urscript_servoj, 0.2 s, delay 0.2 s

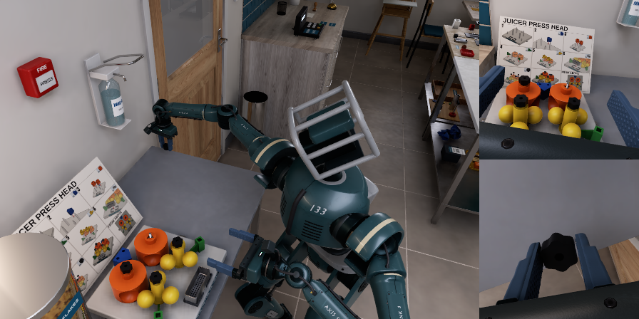R joints 77 98 -85 49 -85 86 -74, 204 -778 71, -3 -1 -100, 42 -91 -1, 35. L joints 76 54 -70 138 36 -27 -130, 400 -3 302, 48 -87 -7, -87 -48 -7, 110. Torso joints 319. Base. Camera 741 500 1078, -47 -63 -62, -82 57 4
servoj([1.3409, 1.7100, -1.4767, 0.8632, -1.4868, 1.5067, -1.2842]) # right
rq_move(174) # right
servoj([1.3315, 0.9360, -1.2202, 2.4111, 0.6251, -0.4759, -2.2757]) # left
rq_move(0) # left
set_torso([0.319])
set_base([0.000, 0.000, 0.0000])

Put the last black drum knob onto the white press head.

servoj([1.3477, 1.7131, -1.4260, 0.8648, -1.5253, 1.5523, -1.2829]) # right
rq_move(255) # right
